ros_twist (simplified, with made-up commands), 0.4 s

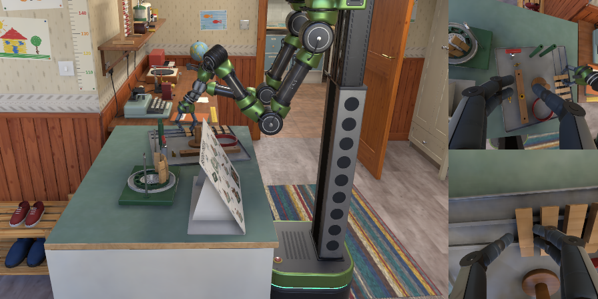R 644 -198 39, 0 0 -100, -96 -27 0, 31, tips 0 -25 145, 12 23 147, -12 24 147. L 575 114 310, 43 -16 -89, 3 -98 19, 29, tips 0 24 146, 12 -23 147, -12 -23 147. Base. Camera 416 1827 790, 1 -92 -39, -100 -2 2

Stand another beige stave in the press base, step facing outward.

right_twist: {linear: {x: 0.017, y: 0.005, z: -0.003}, angular: {x: 0.00, y: 0.00, z: 0.00}}
right_gripper: {position: 0.031}
right_thumb: {thumb_x: 0.000, thumb_y: 0.000, thumb_z: 0.000}
right_index: {index_x: 0.000, index_y: 0.000, index_z: 0.000}
right_middle: {middle_x: 0.000, middle_y: 0.000, middle_z: 0.000}
left_twist: {linear: {x: 0.000, y: 0.000, z: 0.000}, angular: {x: 0.00, y: 0.00, z: 0.00}}
left_gripper: {position: 0.030}
left_thumb: {thumb_x: 0.000, thumb_y: 0.000, thumb_z: 0.000}
left_index: {index_x: 0.000, index_y: 0.000, index_z: 0.000}
left_middle: {middle_x: 0.000, middle_y: 0.000, middle_z: 0.000}
cmd_vel: {linear: {x: 0.000, y: 0.000}, angular: {z: 0.000}}
